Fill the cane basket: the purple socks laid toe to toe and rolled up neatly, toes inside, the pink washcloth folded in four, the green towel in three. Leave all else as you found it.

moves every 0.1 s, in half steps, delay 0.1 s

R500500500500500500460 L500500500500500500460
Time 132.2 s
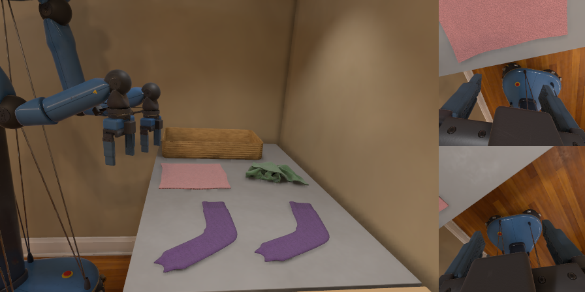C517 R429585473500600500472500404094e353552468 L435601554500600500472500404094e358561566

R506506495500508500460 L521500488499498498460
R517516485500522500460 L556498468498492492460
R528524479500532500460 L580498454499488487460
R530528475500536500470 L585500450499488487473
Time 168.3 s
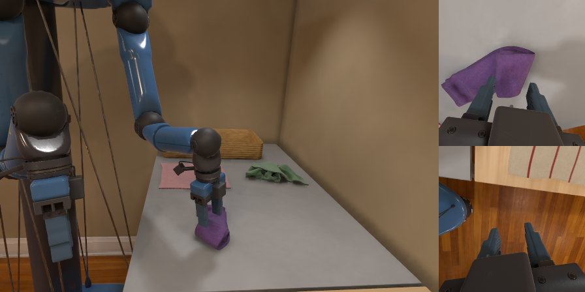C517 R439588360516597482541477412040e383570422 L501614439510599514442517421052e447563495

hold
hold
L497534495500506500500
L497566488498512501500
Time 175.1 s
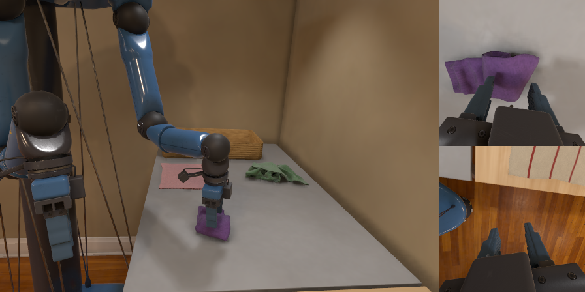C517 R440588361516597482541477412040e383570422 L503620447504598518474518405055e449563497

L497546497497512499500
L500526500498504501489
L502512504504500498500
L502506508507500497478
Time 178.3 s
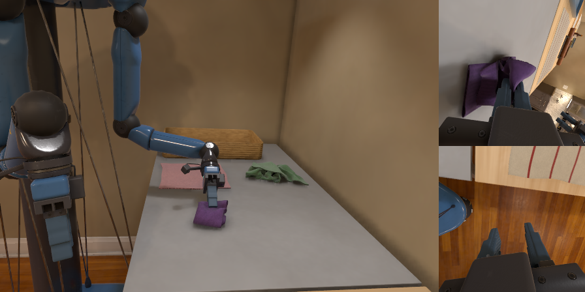C517 R440588361516597482541477412040e383570422 L502621468512553416508415448011e419570525

L499496512
L499492516503500501500
L495480533514500502500
L493470547526500504540
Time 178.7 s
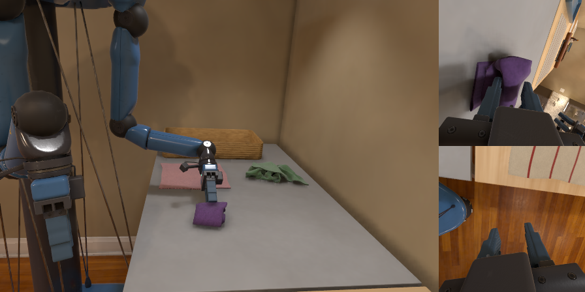C517 R440588361516597482541477412040e383570422 L501619472514554417509416447034e416570524

L494466534540500506540
L496468511553500509540
L502474490557500509532
L506480480557500509500
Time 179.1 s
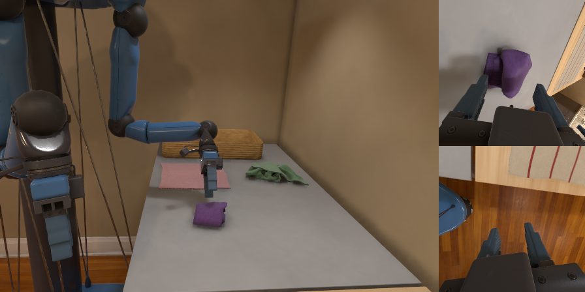C517 R439588361516597482541477412040e383570422 L500612478511578439513438423074e414570525

L506490475558500511500
L505500473556500512500
L505510469555502510500
L506514464555502510500
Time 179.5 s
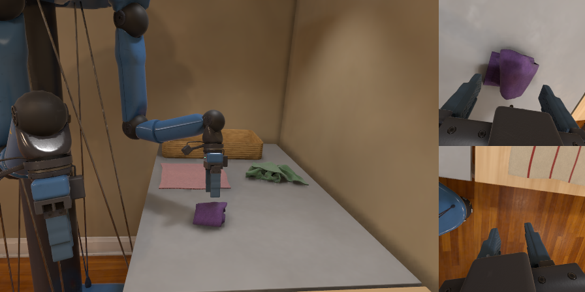C517 R440588361516597482541477412040e383570422 L501611473504596472516472405094e428570523

L504508474538500507500
hold
L498500501
hold
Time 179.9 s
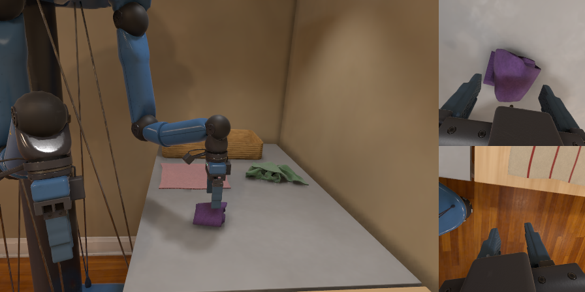C517 R440588360516597482541477412040e383570422 L502613468500600500517500401094e439569514

hold
hold
L495514489500516500500
L492530482502530499500
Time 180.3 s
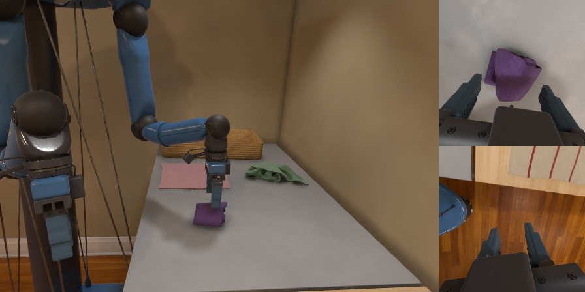C517 R440588361516597482541477412040e383570422 L502613468500600499515499401094e439569514

L492546488502522499500
L496554495500508500460
L498560501500500500460
L501556502499500498460
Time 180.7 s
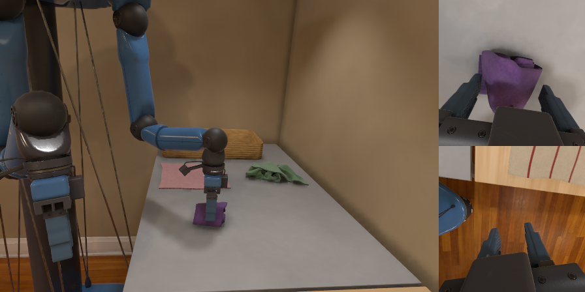C517 R440588361516597482541477412040e383570422 L501624465500600500502501400094e438569514

L500534500
L500510500498500501460
L500500500498498501490
L500500500500500500490
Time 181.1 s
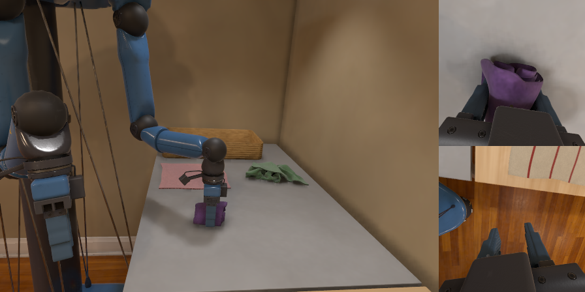C517 R440588361516597482541477412040e383570422 L501630465500600500502500400053e438569514

L500502500500500500490
L500502500500500500490
L498500501500500500490
L498500501500500500490
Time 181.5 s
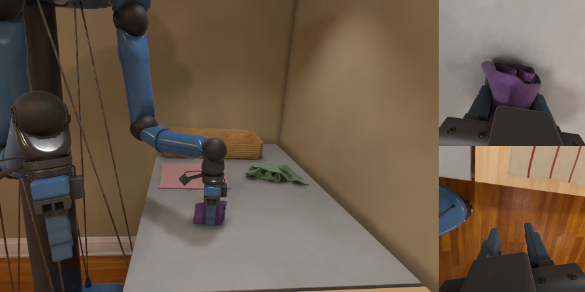C517 R440588361516597482541477412040e383570422 L501630465500600500502500400042e438569514

L500502500500500500490
L500502500500500500490
L500500500500500500490
L500496500500500500490
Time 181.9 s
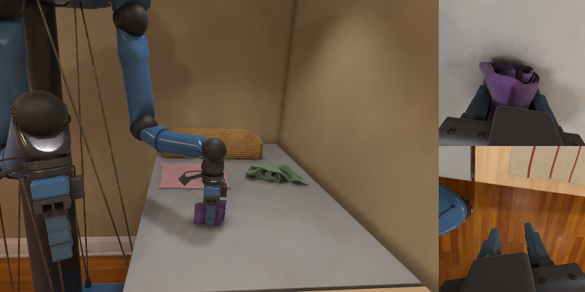C517 R439588361516597482541477412040e383570422 L501630465500600500502500400053e438569514

L500478500498500501490
L500456500498500501490
L500446500500500500490
L501444502499496498490
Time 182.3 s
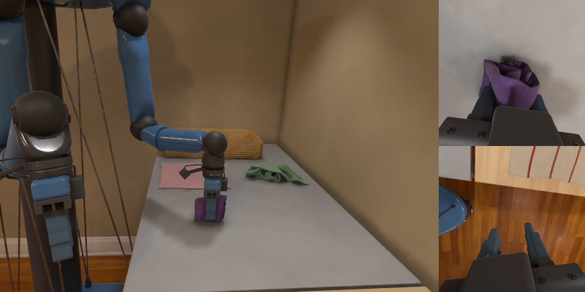C517 R440588361516597482541477412040e383570422 L501623465500600500502500400043e437569514

L504436505493482494500
L511430510486468489500
L519428522483462486460
L526426532483460486500
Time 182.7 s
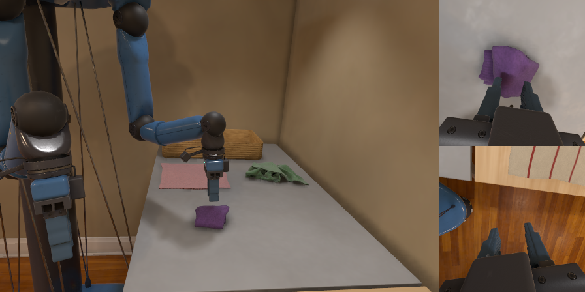C517 R440588361516597482541477412040e383570422 L502609467507600493518492402026e436569516

L526426538485462487500
L526432538486468489500
L517458523492482493500
hold
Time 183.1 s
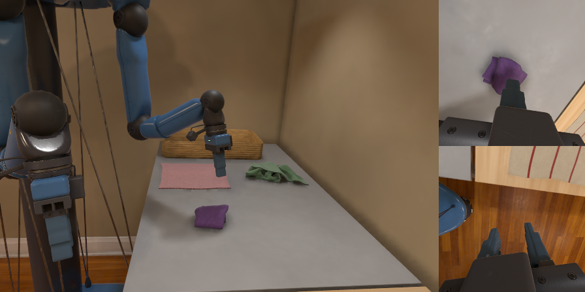C517 R440588361516597482541477412040e383570422 L508594475519597485541478411000e433570519

L502500499500498500500
hold
hold
L491508489506510504540
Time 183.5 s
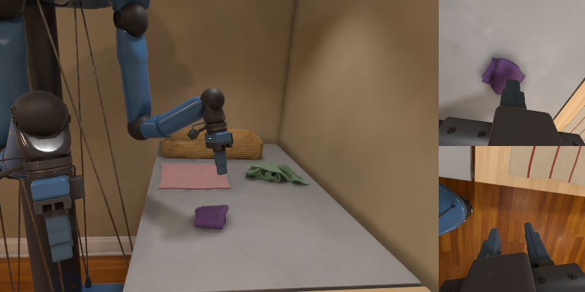C517 R440588361516597482541477412040e383570422 L508594475519597485542478412000e434570519

L483516477510520507540
L480522472510522507540
L481524473509522509540
L484528479509522509540
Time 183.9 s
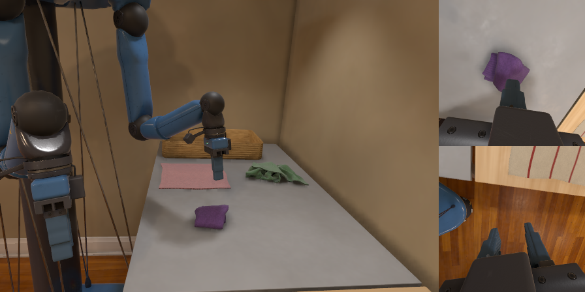C517 R440588361516597482541477412040e383570422 L505597470513599489531486406002e435570518

L485530483510522508540
L486532484510522508540
L488536488508522507540
L490538493508522507540
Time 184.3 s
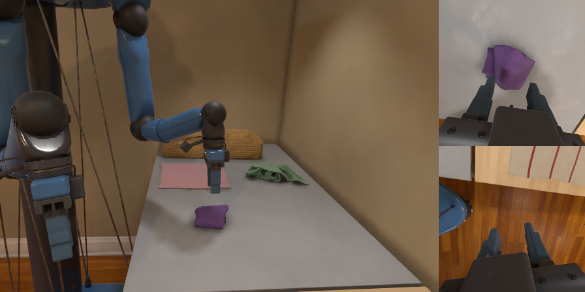C517 R440588361516597482541477412040e383570422 L502604466505600495515494401059e437569515

L494540496510522507527
L497546497507514506500
L499552498
L500554500
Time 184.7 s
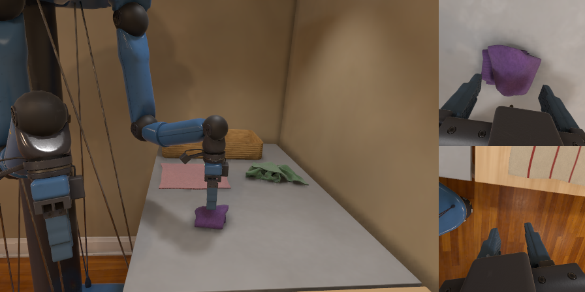C517 R440588361516597482541477412040e383570422 L501614465500600500502500400094e438569514

L499556503500500500460
L499556503500500500460
L500552500499500498460
L500532500499500498460
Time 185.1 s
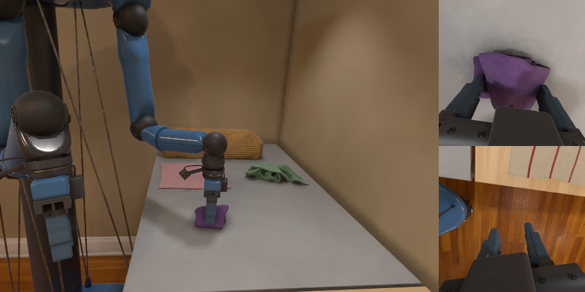C517 R440588361516597482541477412040e383570422 L501625466500600501502501400087e438569514

L498512501500500500490
L497506503501500502490
L499506503501500502490
L500506504503500501490
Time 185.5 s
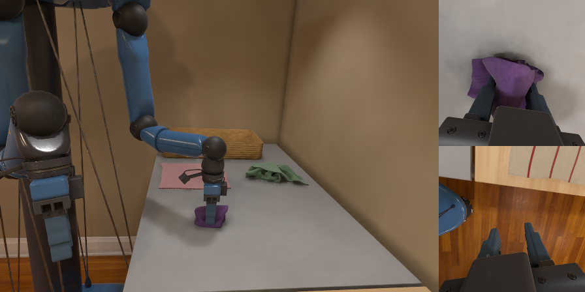C517 R439588361516597482541477412040e383570422 L501629465500600499502499400047e437569514

L500506504502500499490
L497506503502500499490
L497506503503500501490
L497506503503500501490
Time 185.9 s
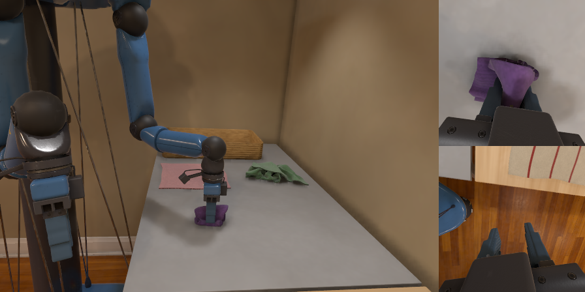C517 R439588361516597482541477412040e383570422 L501629465501600500502500400027e437569515

L499506503501500502490
L499506503501500502490
L500508504503500501490
L500508504503500501490
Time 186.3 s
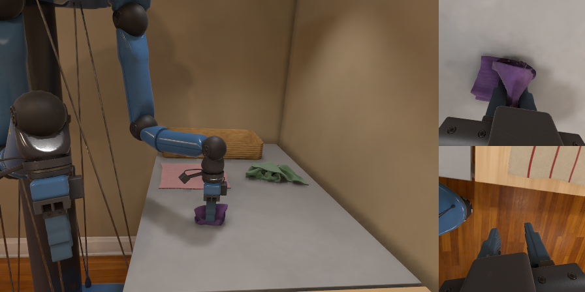C517 R439588361516597482541477412040e383570422 L501629465500600500502500400019e437569514

L499508503501500502491
L499508503500500500491
hold
L499508503503500501500
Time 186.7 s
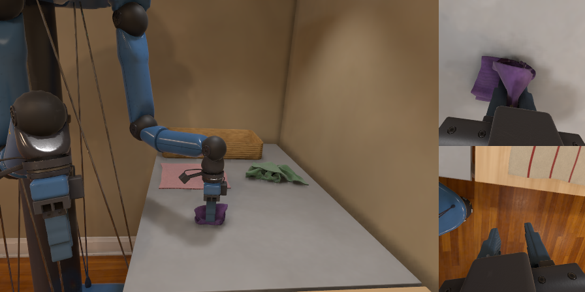C517 R439588361516597482541477412040e383570422 L501629465501600499502499400018e437569515

hold
hold
hold
hold
L500484504
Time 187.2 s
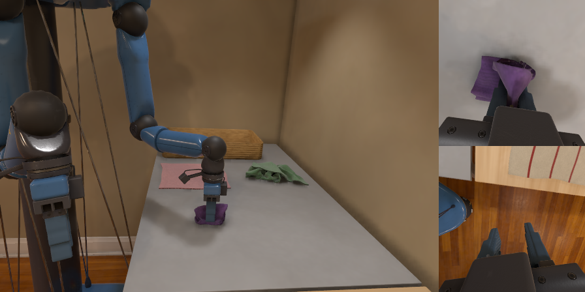C517 R439588361516597482541477412040e383570422 L501629465500600500502500400018e438569514

L500460504
L501448502
L500442500499498498500
L502432499495492494500
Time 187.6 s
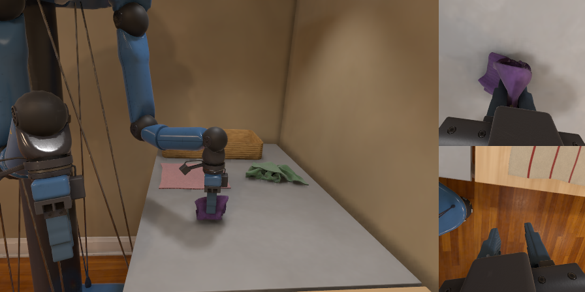C517 R440588361516597482541477412040e383570422 L501622466500600500502500400018e438569514

L505426502490482487500
L511422510485476483500
L516418517483474482500
L521418521483474482500
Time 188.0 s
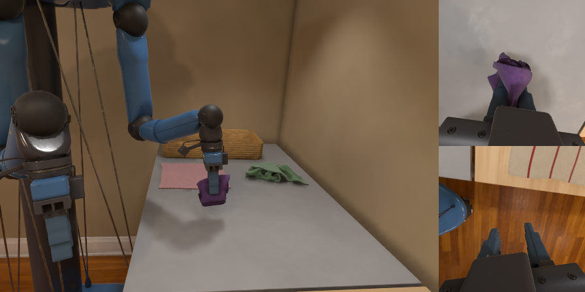C517 R440588361516597482541477412040e383570422 L503603467511599492516490402017e435570516

L524418524485476483500
L526420528486478484500
L525422530486478484500
L525422530486478484500
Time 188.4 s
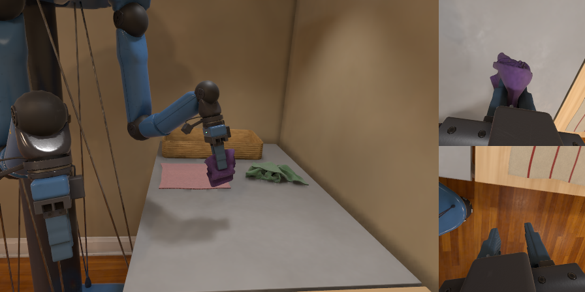C517 R440588361516597482541477412040e383570422 L507588472524596485528478407017e434570518

L524426529489480485500
L515456519494488492500
L505486506
hold
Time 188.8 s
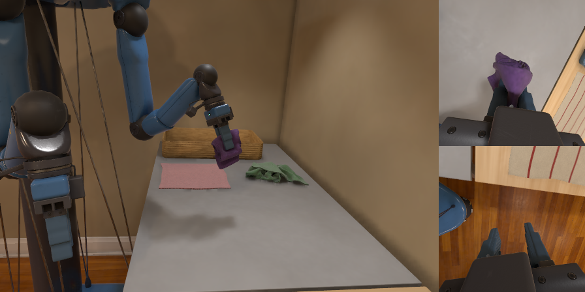C517 R440588361516597482541477412040e383570422 L512573478535592481537468413017e436570518

L499500498497498499500
hold
hold
hold
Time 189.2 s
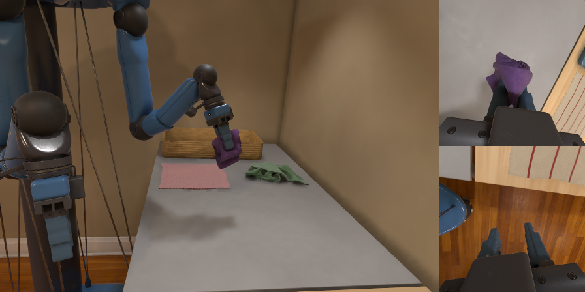C517 R440588361516597482541477412040e383570422 L512573478536591481538467413017e436570518

hold
hold
hold
hold
hold
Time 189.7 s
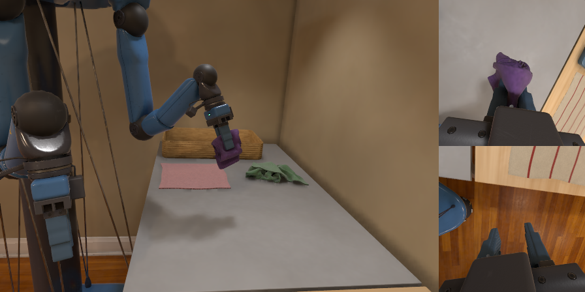C517 R440588361516597482541477412040e383570422 L512573478536591481537467413017e436570518

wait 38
B497504504
B494510510
B490517516
B487523521
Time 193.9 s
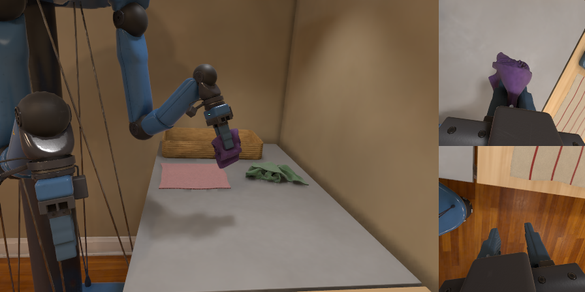C517 R441588363516597483542478412040e384570425 L511573481536591482539468414017e435570521

B483529526
B481534531
B478537535
B476540538
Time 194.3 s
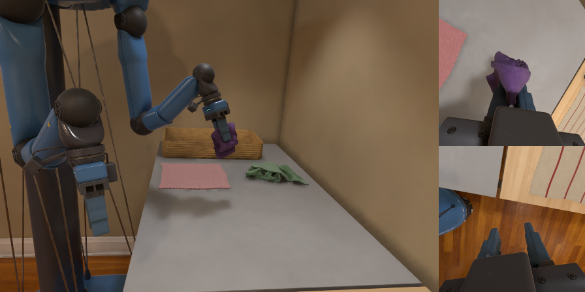C517 R449588382518597484549477416040e387570439 L510573505537591484545467417017e430570539

B475542539
B475543540
B474543541
B474543540
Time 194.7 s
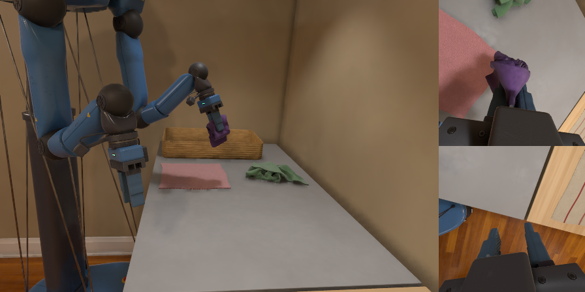C517 R458588412519597486559477422040e390570460 L504573541539591489555467423017e421570565

L500498500500498500500 B475541539
B478538536
B480534532
L500500496 B483529528
